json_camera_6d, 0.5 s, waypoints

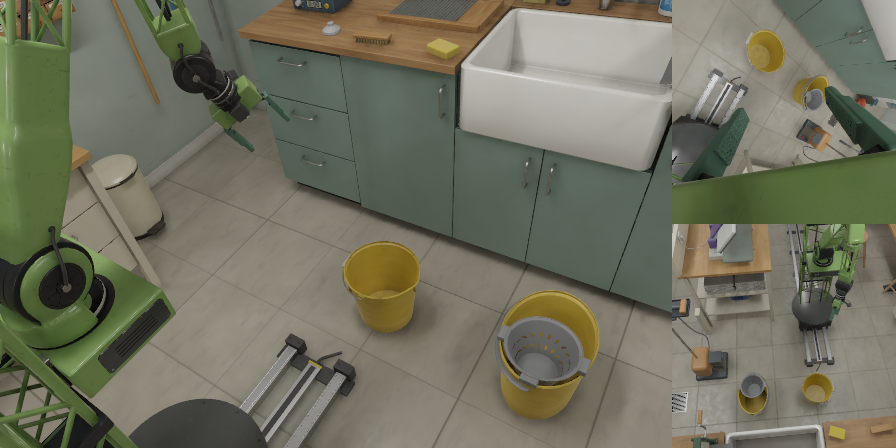R -166 -224 1222, 53 43 73, 77 -59 -22, 104. Base. Camera 1682, -14 -71 -69
{"arm": {"position": [-0.166, -0.224, 1.222], "rotation": [-0.339, -0.682, 0.648, 0.774, -0.594, -0.219], "gripper": 0.104}, "base": [0.000, 0.000, 0.000]}

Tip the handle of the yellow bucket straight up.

{"arm": {"position": [-0.107, -0.141, 1.394], "rotation": [-0.110, -0.688, 0.718, 0.765, -0.520, -0.380], "gripper": 0.104}, "base": [0.000, 0.000, 0.000]}
